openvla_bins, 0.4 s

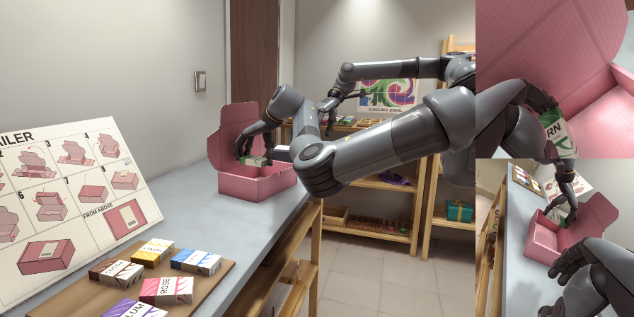R 311 -97 1331, -11 98 17, -84 0 -55, 40, tips 16 19 124, 26 75 125, 6 75 124, -15 75 120. L 59 -1 1133, -3 96 27, 78 19 -59, 82, tips 16 3 124, 28 -97 126, 6 -94 125, -17 -95 121. Base. Camera 1240, -1 -97 -24

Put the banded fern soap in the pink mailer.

128 128 128 128 128 128 106 128 128 128 128 128 128 128 128 128 128 128 128 155 121 166 128 128 128 179 128 128 128 128 128 128 128 128 128 128 128 128 128 128 128
